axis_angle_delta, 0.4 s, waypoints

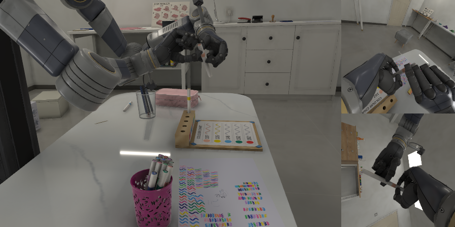R 512 63 307, 95 -30 -3, 25 71 66, 0, tips 17 36 106, 19 56 108, 7 45 63, -10 43 56, -22 41 51. L 510 84 264, -40 -73 -56, -90 41 10, 0, tips 16 -36 105, 18 -56 109, 7 -45 63, -10 -43 56, -22 -42 51. Base. Camera 548 -768 404, -15 93 -33, 99 15 -3

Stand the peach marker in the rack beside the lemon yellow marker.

right position: 0.1 0.4 -0.7; rotation: 0.95 -0.30 -0.03 5.3; thumb: 0.5 2.5 -1.7; index: 0.5 -2.3 -2.0; middle: 0.0 0.0 0.0; ring: 0.0 0.0 0.0; little: 0.0 0.0 0.0
left position: -0.3 -0.6 0.7; rotation: -0.41 -0.69 -0.60 3.4; thumb: 0.5 -2.4 -1.6; index: 0.6 2.5 -2.1; middle: 0.0 0.0 0.0; ring: 0.0 0.0 0.0; little: 0.0 0.0 0.0
base: 0.0 0.0 0.0
